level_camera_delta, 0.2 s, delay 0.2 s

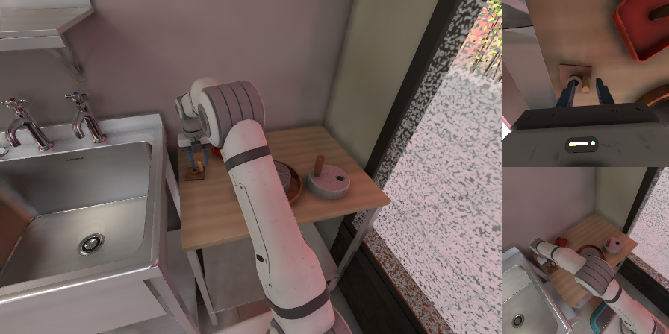R -190 558 657, 0 100 0, 97 0 25, 40. Base. Camera 1409, 0 66 75, 100 0 0

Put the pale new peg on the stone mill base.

R500499500500500500460
